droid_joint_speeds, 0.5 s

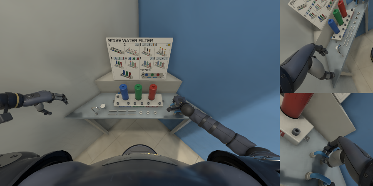R joints 7 48 -41 105 -4 -50 55, 491 -291 55, 18 -14 -97, 98 4 17, 7, tips 15 34 124, 24 57 125, 6 56 126, -10 40 64, -21 39 58. L joints 29 116 -61 119 139 -28 -63, 347 442 283, 1 0 -100, -79 62 0, 68, tips 15 -5 124, 24 -89 126, 6 -88 125, -10 -40 66, -22 -39 60. Torso joints 886. Base. Head 0 55. Camera 122 0 737, 57 0 -82, 0 -100 0

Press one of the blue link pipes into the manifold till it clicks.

[0.02, 0.06, 0.03, 0.12, 0.08, -0.09, -0.03, 1.00, 0.000, 0.002, -0.001, 0.000, -0.002, -0.001, 0.000, -0.002, -0.001, 0.000, 0.000, -0.008, 0.000, 0.000, -0.005, 0.00, 0.00, 0.00, 0.00, 0.00, 0.00, 0.00, 0.29, 0.000, 0.000, 0.000, 0.000, 0.000, 0.000, 0.000, 0.000, 0.000, 0.000, 0.000, 0.000, 0.000, 0.000, 0.000, 0.000, 0.000, 0.000, 0.000, 0.00, 0.00]
